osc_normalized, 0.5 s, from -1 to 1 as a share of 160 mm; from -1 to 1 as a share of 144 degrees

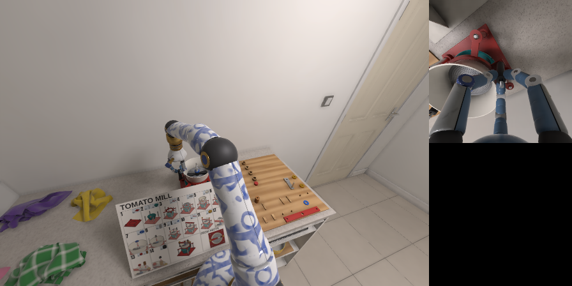R 601 143 1067, 1 4 -100, 87 49 3, 13, tips 0 -14 146, 13 7 146, -13 8 146. Base. Camera 24 125 1621, 78 -24 -57, -30 -96 0

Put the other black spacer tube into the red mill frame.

[-0.001, 0.005, 0.017, 0.000, 0.000, 0.000, 0.74, 0.000, -0.039, 0.009, 0.065, 0.035, 0.024, -0.032, 0.019, 0.007, 0.000, 0.000, 0.000]
